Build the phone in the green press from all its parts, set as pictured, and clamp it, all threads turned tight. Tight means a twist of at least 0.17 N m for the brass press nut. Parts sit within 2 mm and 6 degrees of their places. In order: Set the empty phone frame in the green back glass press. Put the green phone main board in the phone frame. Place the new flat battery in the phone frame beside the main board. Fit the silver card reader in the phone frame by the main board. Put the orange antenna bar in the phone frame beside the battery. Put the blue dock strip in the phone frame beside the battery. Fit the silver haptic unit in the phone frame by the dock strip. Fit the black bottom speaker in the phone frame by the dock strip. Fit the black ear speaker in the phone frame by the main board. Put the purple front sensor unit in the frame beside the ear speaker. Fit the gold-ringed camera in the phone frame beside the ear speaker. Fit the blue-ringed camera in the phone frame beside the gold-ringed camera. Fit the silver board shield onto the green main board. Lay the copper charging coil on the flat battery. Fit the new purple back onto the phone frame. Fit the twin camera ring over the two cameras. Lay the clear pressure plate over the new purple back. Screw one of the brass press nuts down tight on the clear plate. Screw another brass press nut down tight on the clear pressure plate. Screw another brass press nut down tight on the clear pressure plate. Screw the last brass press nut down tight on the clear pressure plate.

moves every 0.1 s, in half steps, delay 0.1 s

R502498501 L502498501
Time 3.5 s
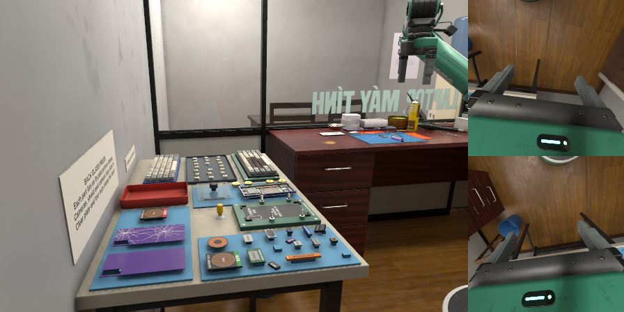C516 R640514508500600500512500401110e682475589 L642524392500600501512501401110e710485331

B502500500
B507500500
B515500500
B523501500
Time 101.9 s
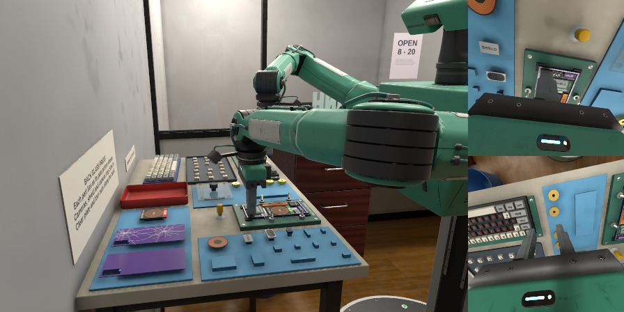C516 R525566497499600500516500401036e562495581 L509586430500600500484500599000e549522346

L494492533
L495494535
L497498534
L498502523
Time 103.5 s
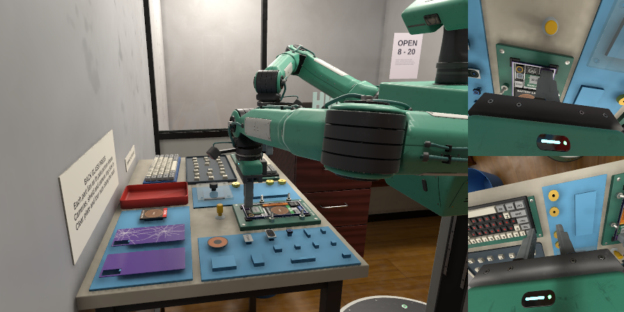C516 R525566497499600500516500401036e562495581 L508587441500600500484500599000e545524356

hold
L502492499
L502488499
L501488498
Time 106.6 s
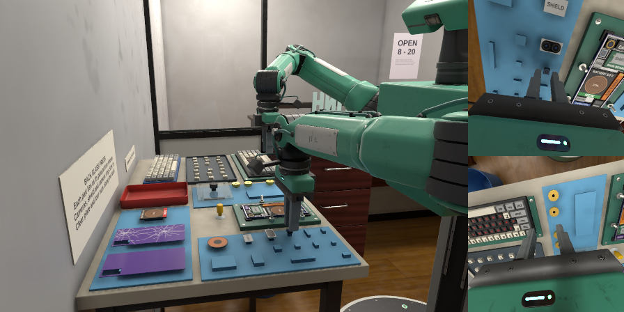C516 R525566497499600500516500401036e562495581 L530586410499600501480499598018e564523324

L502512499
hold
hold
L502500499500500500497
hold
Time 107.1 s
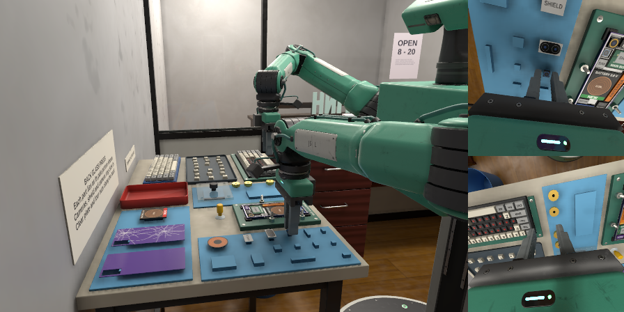C516 R525566497499600500516500401036e562495581 L530588410499600501483499599018e563524324

L502500499500500500497
L502498499
L502498499500500500497
hold
hold
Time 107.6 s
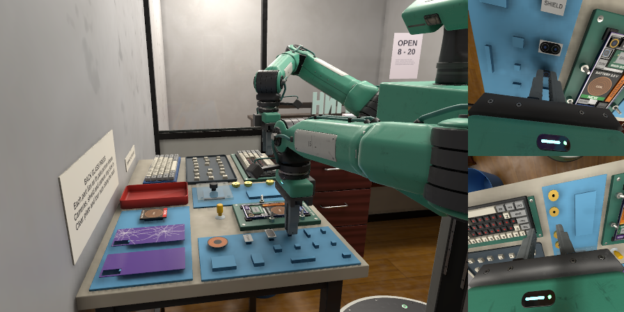C516 R525566497499600500516500401036e562495581 L530588410500600500483499599011e563524324

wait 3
L502486499
L501472502e501478504
L499458504500490500500e500474506
L494454510500474500500e496476509
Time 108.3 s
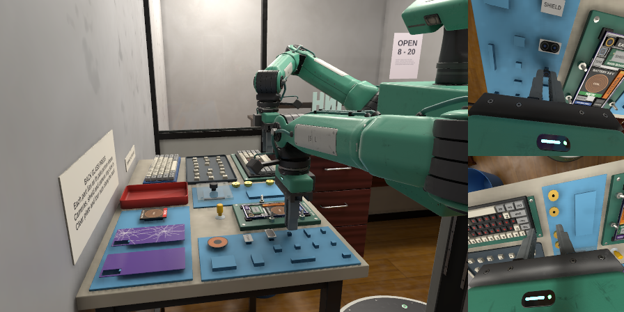C516 R525566497499600500516500401036e562495581 L530585411500600501483499598011e563522324

L481466522500444500500e483482523
L466484536500416500500e471482539
L459496546500400500500e464484551
L457498549500394500500e463486555
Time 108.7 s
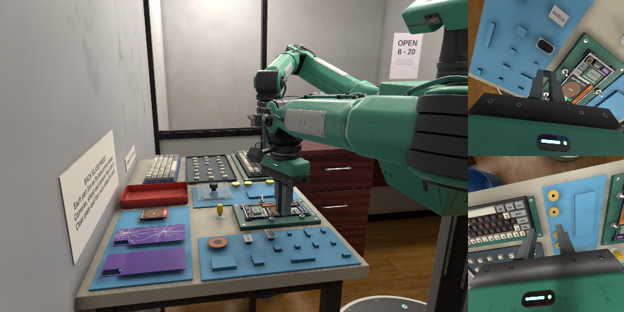C516 R525566497499600500516500401036e562495581 L525579416500600501441500580011e561517329

L457496549500394500500e465488555
L459498546501396502500e467488556
L463504541501404502500e472492551
L470508535501416502500e478496541
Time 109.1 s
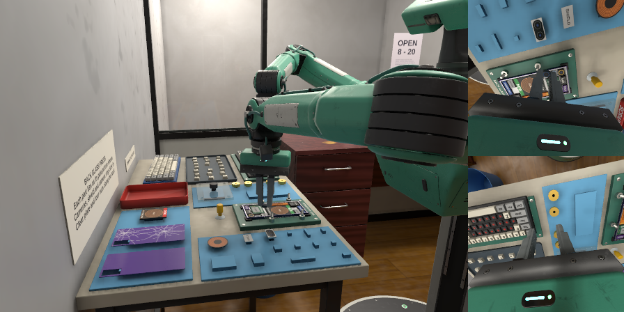C516 R525566497499600500516500401036e562495581 L516579427500600500401500517011e554514341

L484520519500446500500e484504527
L495530505500478500500
L500532500502494501500
L501526498
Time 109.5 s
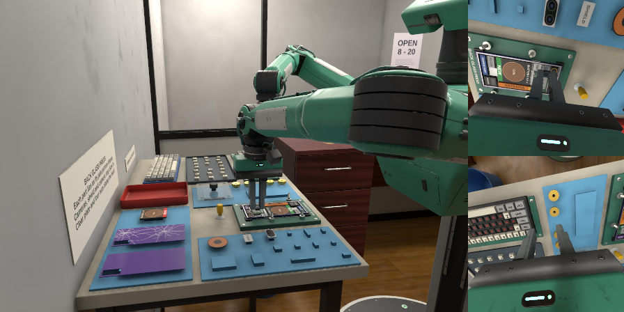C516 R525566497499600500516500401036e562495581 L512584431500600500401500485011e550514347

hold
L502502499
hold
hold
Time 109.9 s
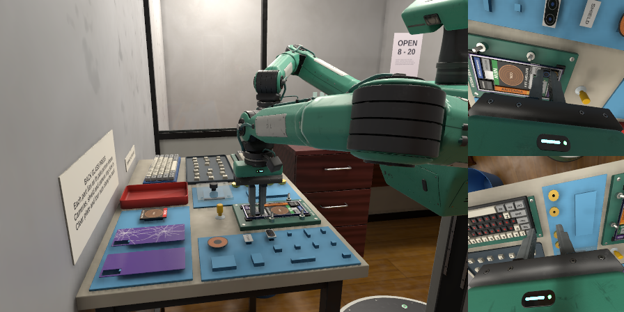C516 R525566497499600500516500401036e562495581 L512587431499600501401499484011e550516346

hold
L503500497500502500500
L503502497
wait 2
L502498499500500500504
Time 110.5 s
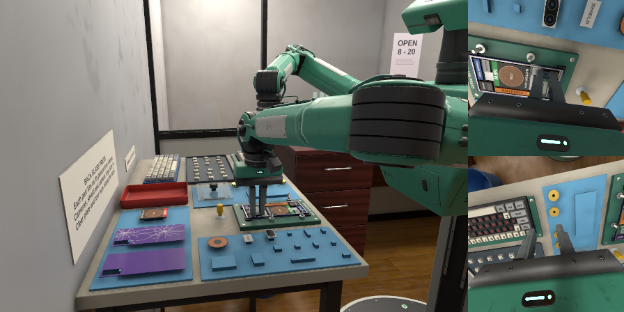C516 R525566497499600500516500401036e562495581 L513587430499600501401500485011e550517346

hold
hold
L502492499
L502486499
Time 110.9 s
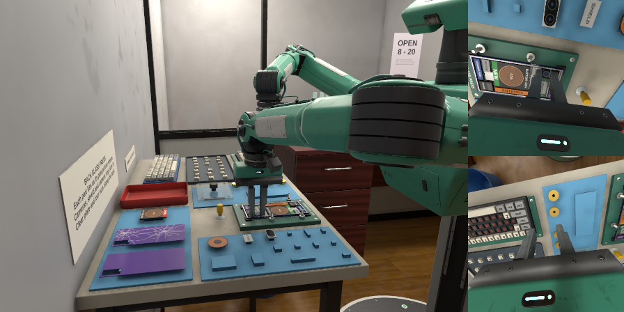C516 R525566497499600500516500401036e562495581 L513587430500600501401500485015e550517346

L502488499
hold
hold
L503500497500500500485
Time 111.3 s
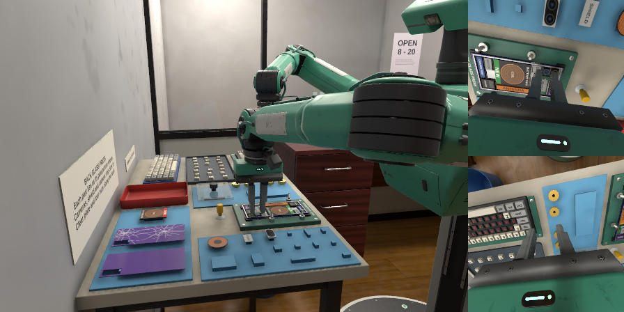C516 R525566497499600500516500401036e562495581 L513586431499600501401500485015e550516346

L503500495
L503502495500498500500
hold
L501508498
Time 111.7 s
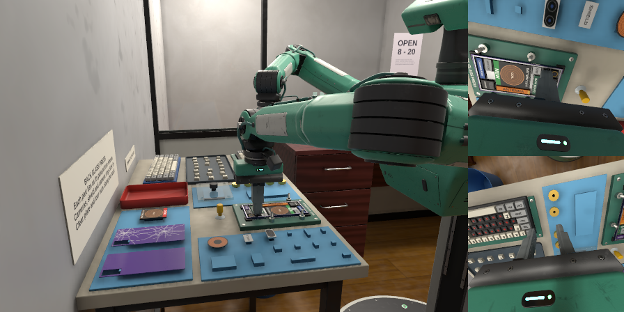C516 R525566497499600500516500401036e562495581 L513586430500600501401500485000e550516346

L501514498
L502518499
L502518499
L502522499
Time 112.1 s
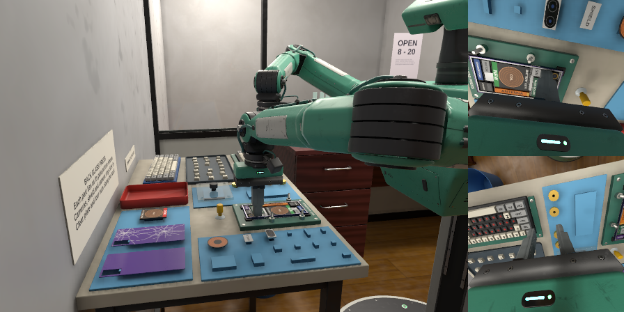C516 R525566497499600500516500401036e562495581 L513588430499600501401499484000e550517346

L501526498
hold
hold
L501514498
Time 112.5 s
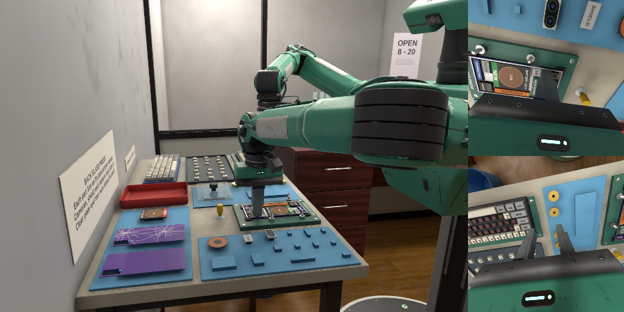C516 R525566497499600500516500401036e561495581 L513588430499600501401499484000e550518346

L502504499
L502496499
L502488499e501486504
L502476499e503480503
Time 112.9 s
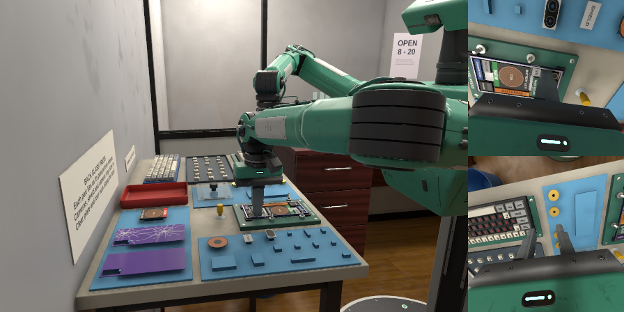C516 R525567497499600500516500401036e561495581 L513587430500600501401500484000e550518346

L503468497e504486499
L500468485
L494470471500500500524
L489480449
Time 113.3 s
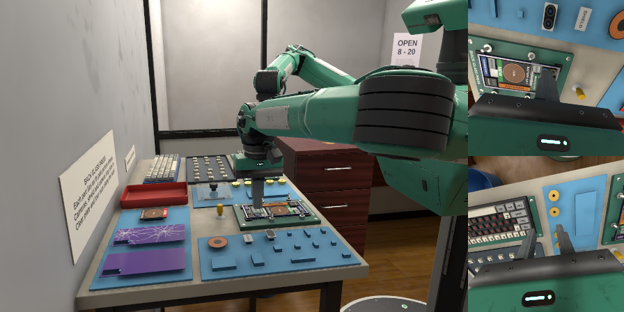C516 R525566497499600500516500401036e562495581 L512581428500600501401500484000e551514345

L487492435
L486498425
L484500426e528504457
L486500431
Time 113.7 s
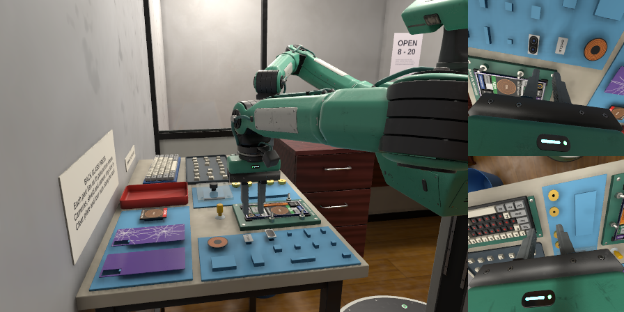C516 R525566497499600500516500401036e562495581 L509580415500600501401500484024e556515336

L488504439
L494516460
L497528482
L501530496
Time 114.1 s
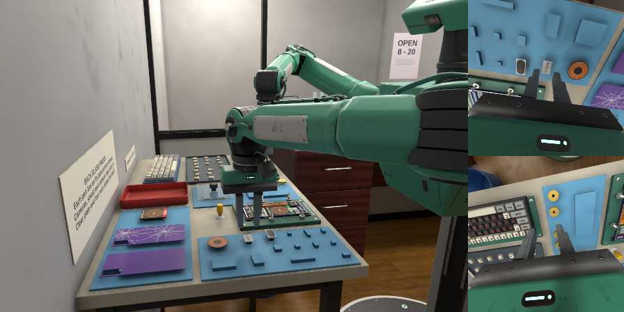C516 R525566497499600500516500401036e562495581 L506582404500600501401500484024e561516329

L502524499
hold
hold
hold
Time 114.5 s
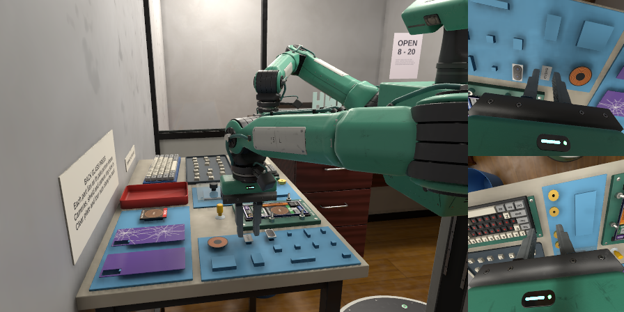C516 R525566497499600500516500401036e562495581 L506586404500600501401500484024e560519329

hold
L502508499
L502516499
L502514499
hold
